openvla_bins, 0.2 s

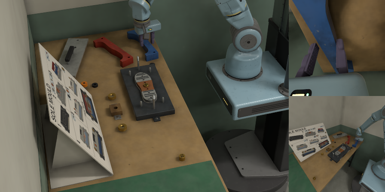R -6 -225 2036, 3 79 62, -92 27 -29, 38. Base. Camera 1106, -4 -79 -62

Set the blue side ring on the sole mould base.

129 128 128 128 128 128 134 128 128 128
